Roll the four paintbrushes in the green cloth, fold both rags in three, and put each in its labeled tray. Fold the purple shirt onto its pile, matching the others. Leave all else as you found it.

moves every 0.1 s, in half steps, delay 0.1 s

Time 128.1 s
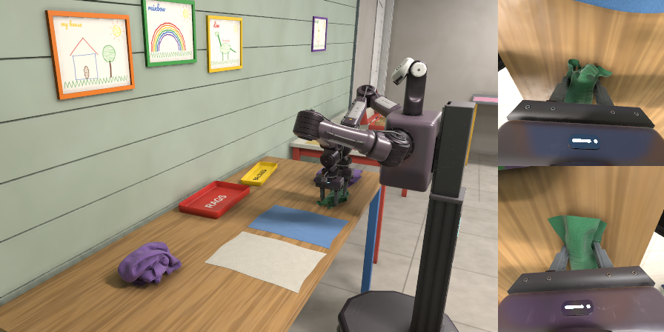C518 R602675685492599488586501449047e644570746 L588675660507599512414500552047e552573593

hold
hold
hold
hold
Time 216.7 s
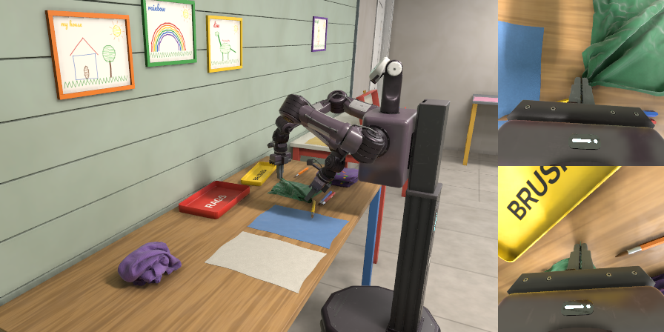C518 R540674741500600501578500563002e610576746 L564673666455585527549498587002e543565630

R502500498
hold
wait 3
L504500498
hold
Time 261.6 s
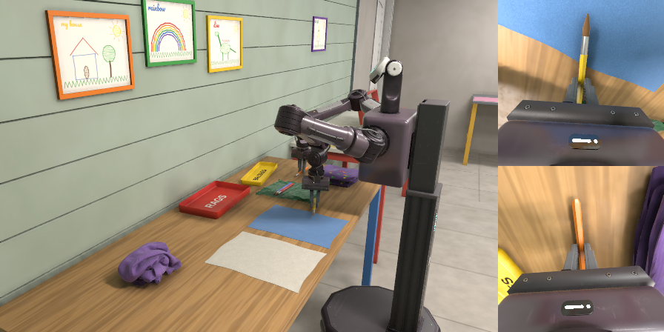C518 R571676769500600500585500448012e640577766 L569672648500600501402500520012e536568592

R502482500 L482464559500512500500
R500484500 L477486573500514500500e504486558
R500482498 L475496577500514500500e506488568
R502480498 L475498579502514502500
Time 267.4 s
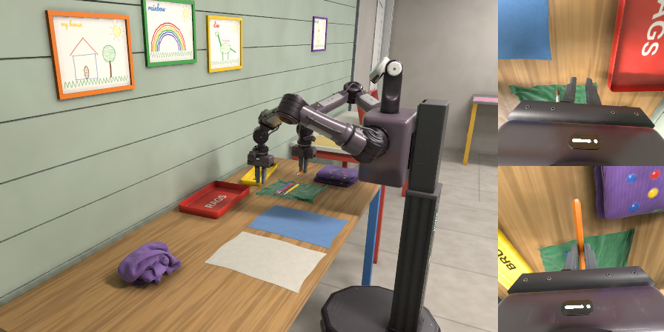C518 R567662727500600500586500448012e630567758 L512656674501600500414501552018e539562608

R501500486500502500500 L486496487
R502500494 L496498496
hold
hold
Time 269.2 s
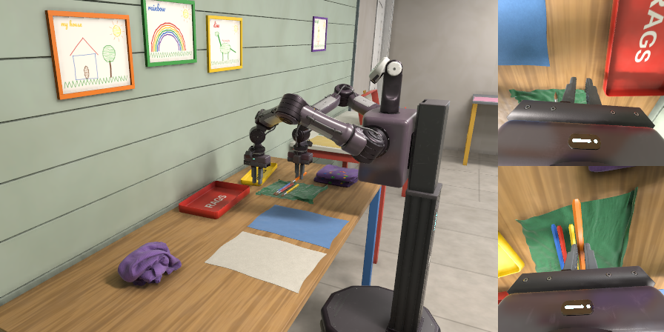C518 R559664707500600500585500447012e617569750 L509656672501600500414501552018e539561606

R482528455
R491532476
R498530494
R502518500
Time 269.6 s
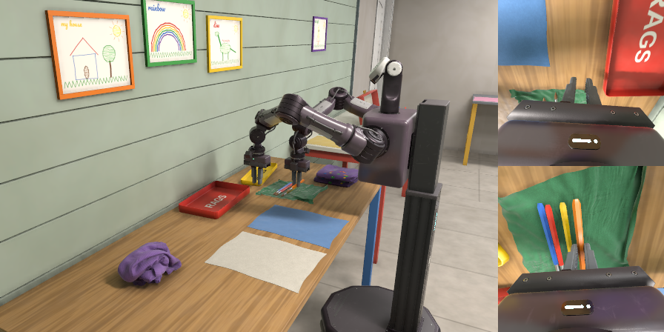C518 R556670699500600500585500448012e609572743 L509656671501600500414501552018e539562606

R504506500
hold
hold
R502502502
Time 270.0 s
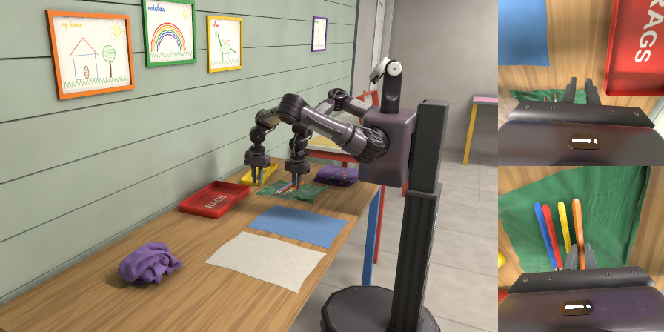C518 R556672699500600500585500448012e608573743 L509656672501600500414501552018e539562606

R502508502
R500512502
R498512504
R494508506
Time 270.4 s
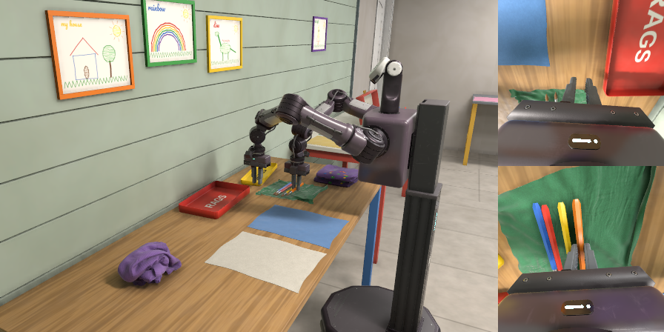C518 R556674699500600500585500448012e608574743 L509656672501600500414501552018e539562606

R492504506
R490502506
R490500506
R494498504
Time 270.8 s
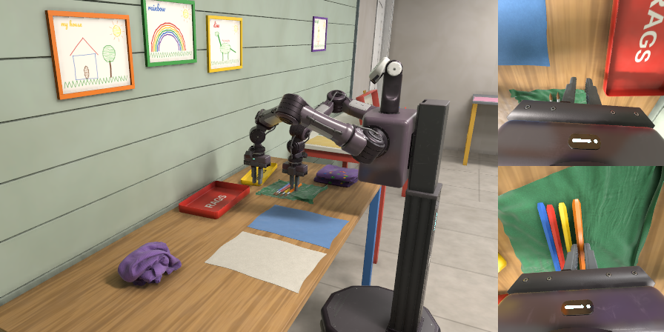C518 R553675701500600500585500448012e607576742 L509656672501600500414501552018e539562606

R496498504
hold
hold
hold
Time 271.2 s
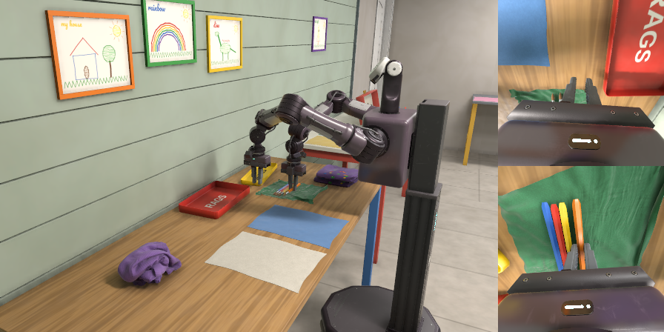C518 R552675702500600500585500447012e607576742 L509656672501600500414501552018e539562606

hold
hold
R502488500
R502478500
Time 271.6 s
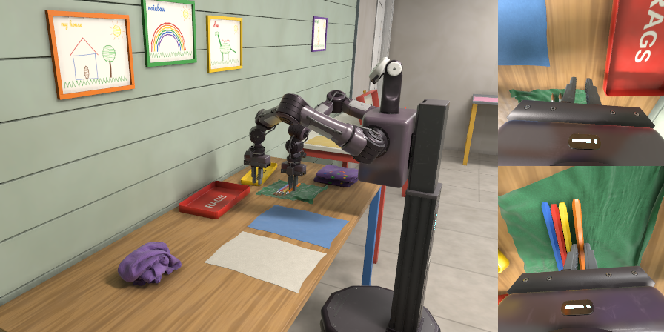C518 R552675702500600500585500448012e607576742 L509656672501600500414501552018e539562606

R500472502498502500500
R494470504
R482476513500500500500
R475488517
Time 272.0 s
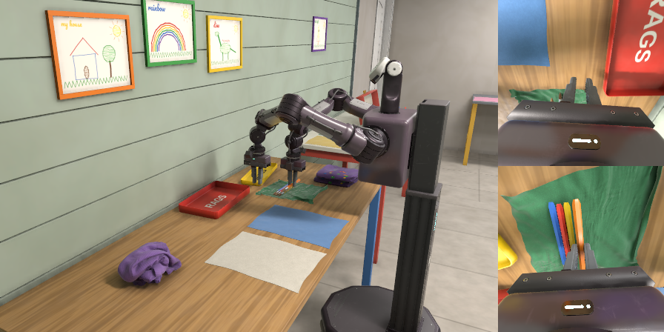C518 R551669702500600499585500447012e608573743 L509656672501600500414501552018e539562606

R473496519e487496482
R477498517
R480496513
R488498508
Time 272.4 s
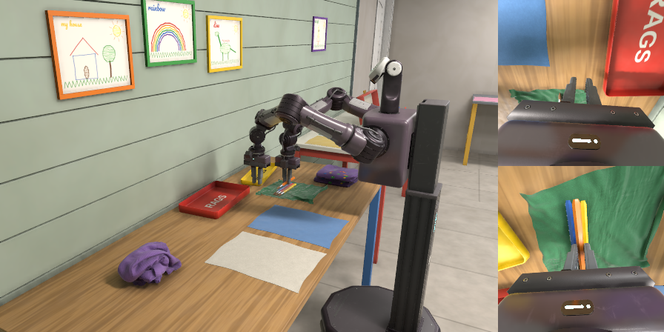C518 R545668706500600500585500447012e606572740 L509656672501600500414501552018e539561606

R494498504
hold
hold
hold
R502504502
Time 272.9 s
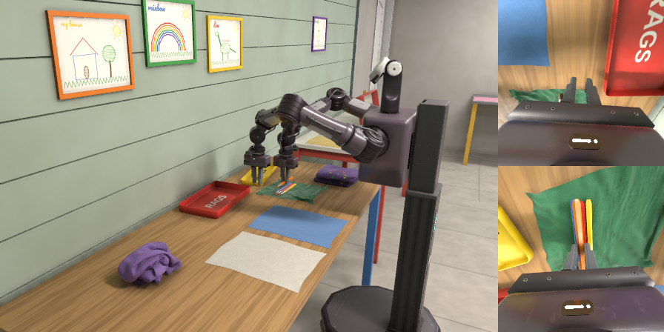C518 R543668707500600500585500447012e606572739 L509656672501600500414501552018e539561606

R502512502
R502514500
R502514500
R502512502
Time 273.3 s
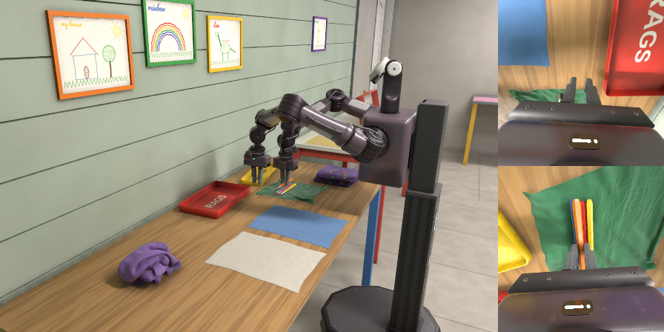C518 R543671707500600500585500447012e605574739 L509656672501600500414501552018e539561606

R502512502
hold
hold
hold
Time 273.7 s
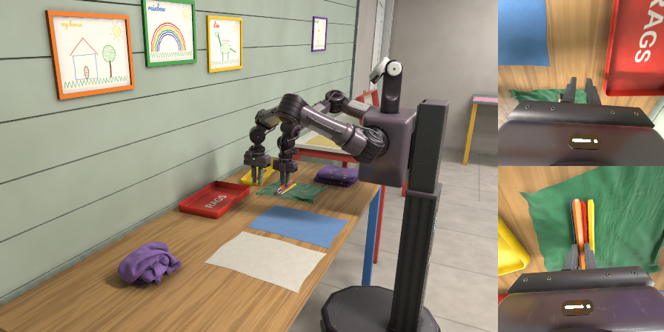C518 R543673707500600500585500447012e605575739 L509656672501600500414501552018e539561606

R502500500500500500512
hold
hold
hold
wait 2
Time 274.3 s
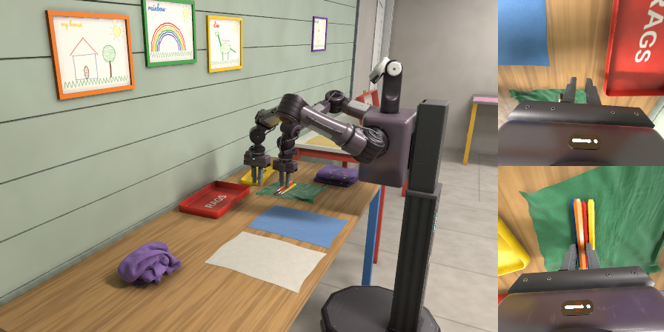C518 R543673707500600500585500447024e605575739 L509656672501600500414501552018e539561606

hold
hold
hold
R504482500 L505504514500500502506
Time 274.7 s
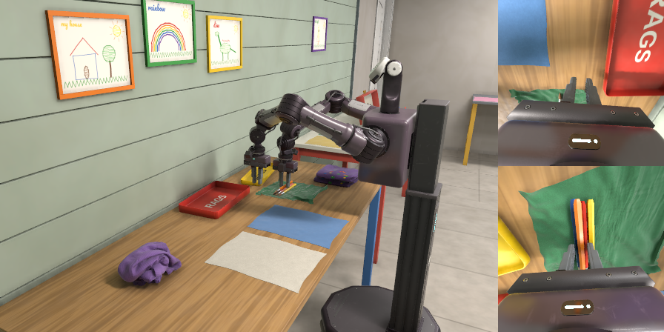C518 R543673707500600500585500447024e605575739 L509656672501600500414501552018e539561606

R502466502 L507510532
R499460518 L510512548
R493462534502500502500 L510514558
R488476548 L514520560
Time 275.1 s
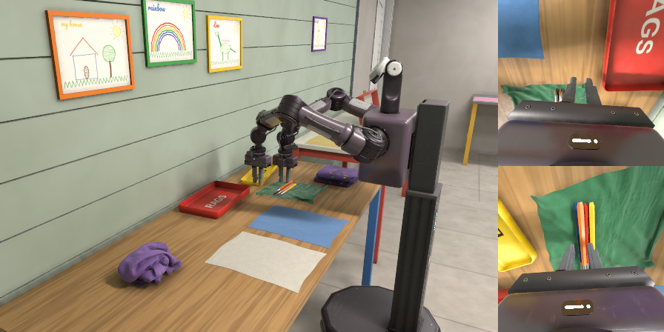C518 R542667710500600500585500447024e606572739 L510658679500600500414500552023e539563612

R486492557500498500500 L516522557
R484500561 L520522555
R486502559 L524526551
R490510546 L524530543
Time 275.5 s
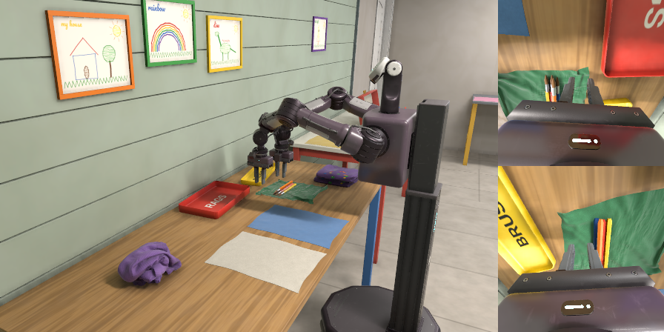C518 R538665722500600500585500448024e607571741 L513663692500600500414500552024e540568624

R493522534 L519530533
R497528518e488514492 L513528518e507518530
R500526506 L506526506
R502514498 L502514500
